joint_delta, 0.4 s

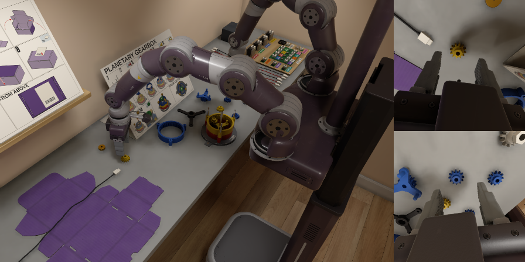R joints 8 27 36 97 -1 20 42, 410 -238 85, -1 0 -100, -75 -66 1, 56. L joints 16 56 14 70 1 40 12, 538 322 69, 0 -1 -100, 47 -88 1, 56. Torso joints 799. Base. Camera -106 932 948, 37 -64 -67, -83 -55 7

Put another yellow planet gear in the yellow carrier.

L500546508474497471494475 B500500500
